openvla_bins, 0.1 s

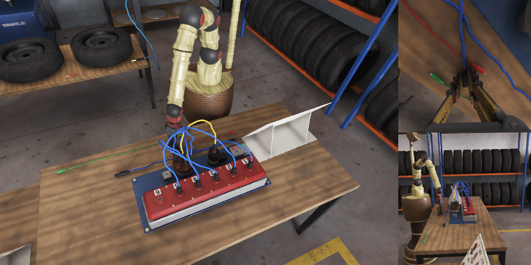R -147 65 1328, -9 64 76, -36 70 -62, 14. Base. Camera 1059, 1 -66 -75

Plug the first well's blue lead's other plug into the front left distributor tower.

129 127 128 128 128 128 0 128 128 128
